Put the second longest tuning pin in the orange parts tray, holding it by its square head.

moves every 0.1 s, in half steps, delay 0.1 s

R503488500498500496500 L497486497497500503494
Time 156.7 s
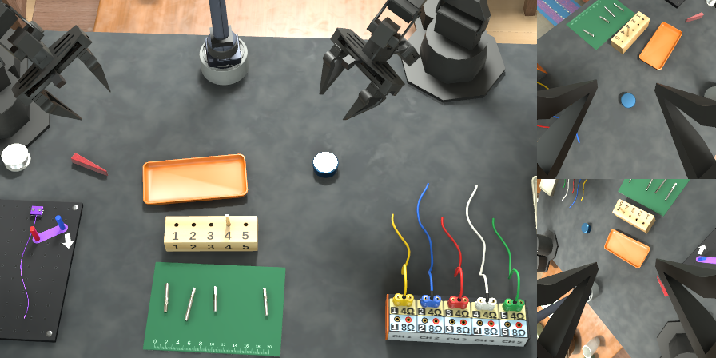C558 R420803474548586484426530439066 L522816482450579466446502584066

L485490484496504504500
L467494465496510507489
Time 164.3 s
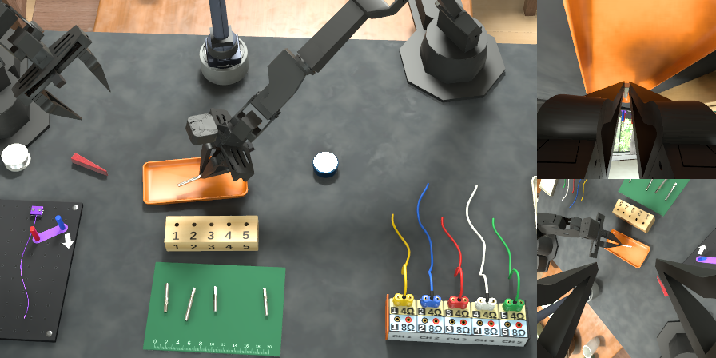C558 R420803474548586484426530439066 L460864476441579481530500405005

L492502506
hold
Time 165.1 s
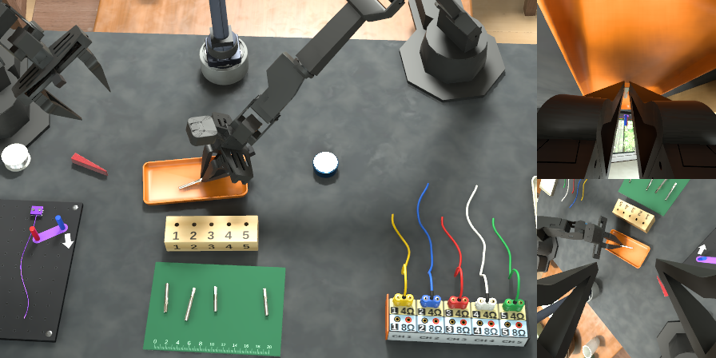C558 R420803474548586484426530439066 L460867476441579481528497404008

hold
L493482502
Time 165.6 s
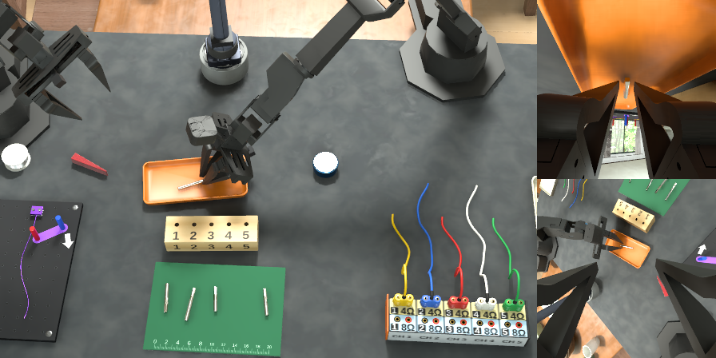C558 R420803474548586484426530439066 L460867477442579481528497404017

L524350492492498509530
L545342490
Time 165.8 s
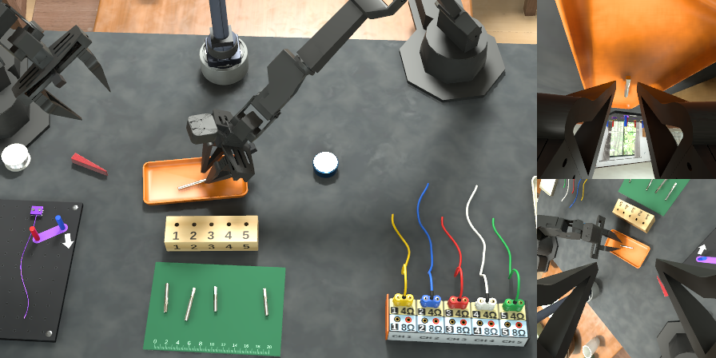C558 R420803474548586484426530439066 L461864477443580482528498404028

L565354492493496507529
L572376493495498506500
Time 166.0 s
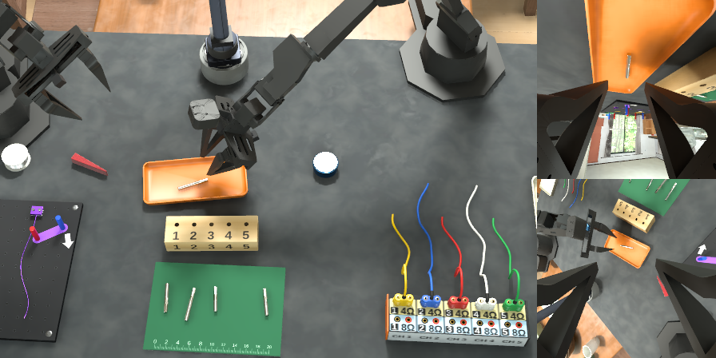C558 R420803474548586484426530439066 L463854478442579481528497404046

L565398497
L545426498
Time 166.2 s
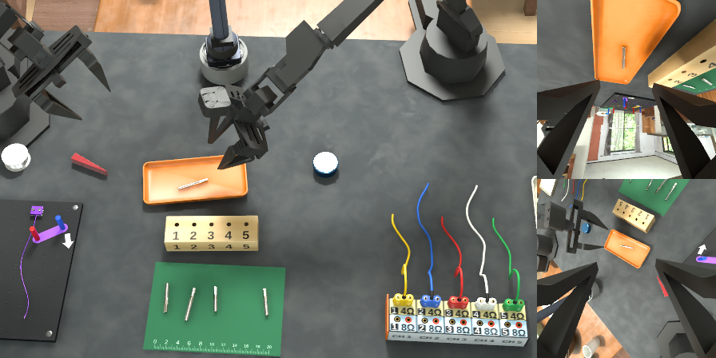C558 R420803474548586484426530439066 L469845477442579480529497404064

L525446499
hold
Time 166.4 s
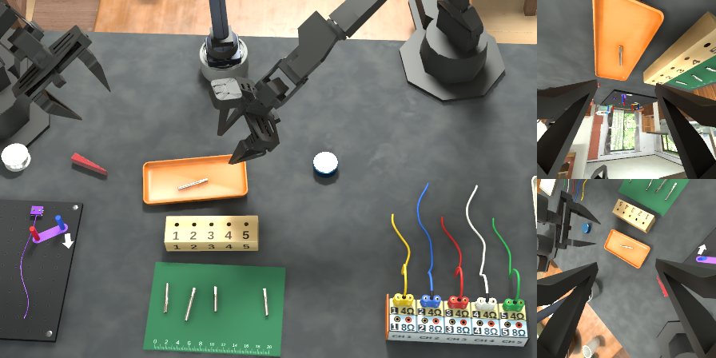C558 R420803474548586484426530439066 L473841477442579480529497404066

hold
hold
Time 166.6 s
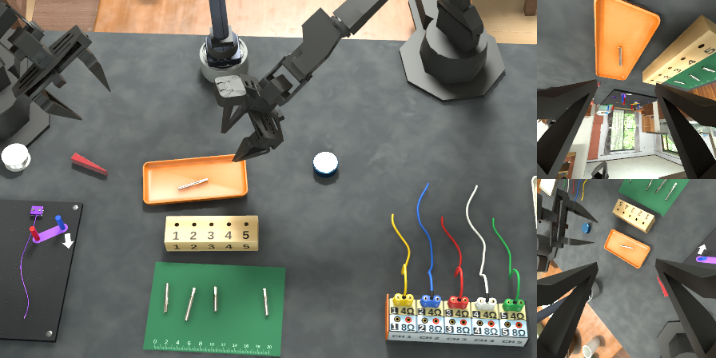C558 R420803474548586484426530439066 L474840478442579480529497404066

hold
hold
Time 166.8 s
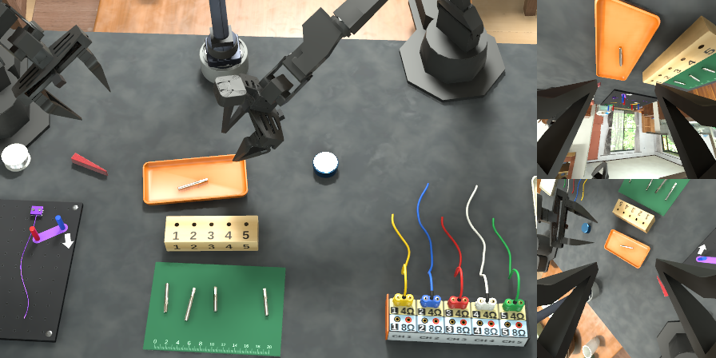C558 R420803474548586484426530439066 L475840478442579480528497404066

hold
hold
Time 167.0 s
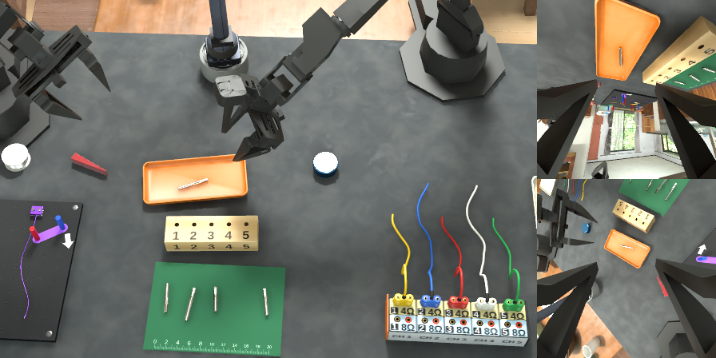C558 R420803474548586484426530439066 L475840478442579480528497404066

hold
hold
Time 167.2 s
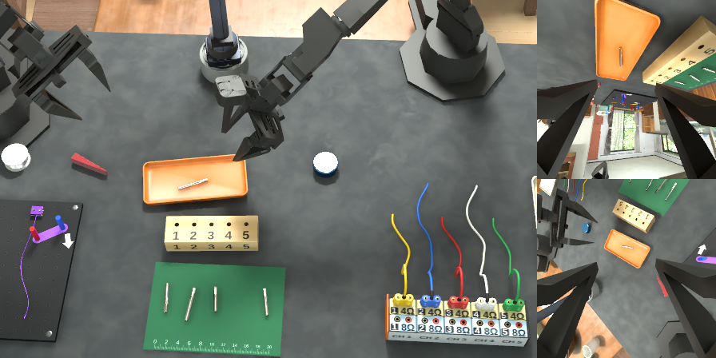C558 R420803474548586484426530439066 L475840478442579480528497404066

hold
hold
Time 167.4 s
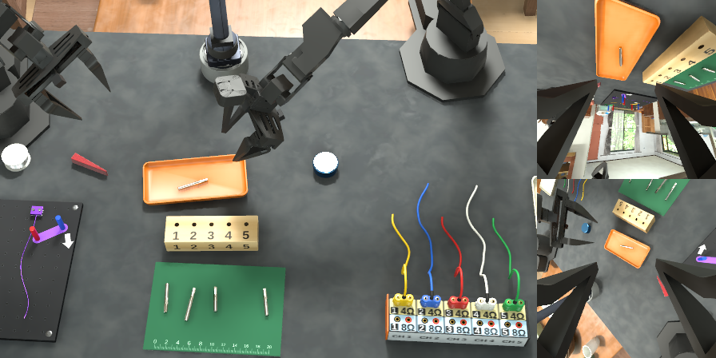C558 R420803474548586484426530439066 L475840478442579480528497404066

done
